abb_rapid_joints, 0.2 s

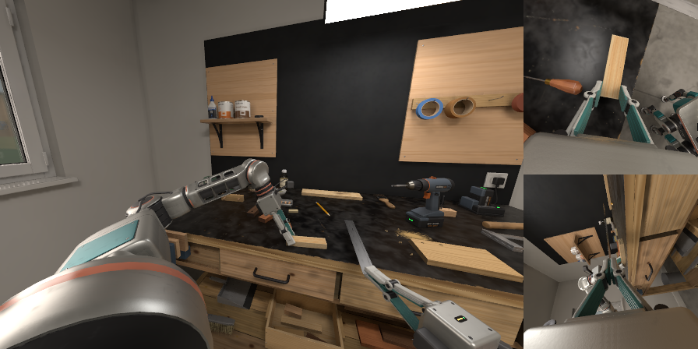R joints 83 6 -72 92 -130 16 -87, 609 273 51, 24 97 0, 0 0 -100, 0. L joints -26 87 66 105 -106 99 127, 559 534 28, 38 -29 -88, -61 -80 0, 37. Torso joints 141. Camera 203 82 371, 46 86 -20, 88 -47 0
T_ROB_R: MoveAbsJ [82.9,6.2,-72.0,92.2,-130.0,16.2,-86.9], vmax, fine, tool0;
T_ROB_R: g_MoveTo 0.0;
T_ROB_L: MoveAbsJ [-26.2,87.4,66.2,105.0,-105.5,98.5,127.1], vmax, fine, tool0;
T_ROB_L: g_MoveTo 36.7;
Set_torso [140.5];

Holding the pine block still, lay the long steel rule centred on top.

T_ROB_R: MoveAbsJ [82.5,4.0,-72.3,91.9,-130.8,16.9,-87.0], vmax, fine, tool0;
T_ROB_L: MoveAbsJ [-26.2,87.3,66.1,105.1,-105.4,98.3,127.1], vmax, fine, tool0;
T_ROB_L: g_MoveTo 0.4;
